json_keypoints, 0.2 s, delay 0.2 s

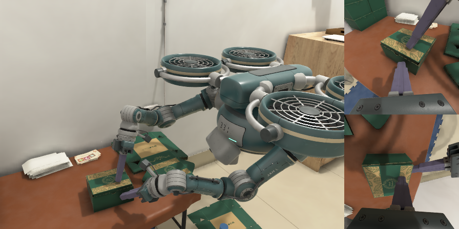R 493 -147 451, 36 26 -90, 10 95 31, 0. L 495 -95 411, 46 -67 -58, -83 -56 0, 0. Camera 756 581 1077, -49 -75 -44, -84 53 3
{"right": {"points": [449.4, -178.2, 558.6, 492.1, -156.8, 448.1, 494.0, -137.8, 454.3]}, "left": {"points": [440.0, -13.9, 480.8, 486.8, -100.4, 411.3, 503.3, -89.1, 411.2]}}

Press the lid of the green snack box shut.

{"right": {"points": [449.6, -178.3, 553.1, 492.3, -156.8, 442.6, 494.2, -137.9, 448.8]}, "left": {"points": [440.0, -13.8, 480.6, 486.8, -100.3, 411.1, 503.4, -89.0, 411.1]}}
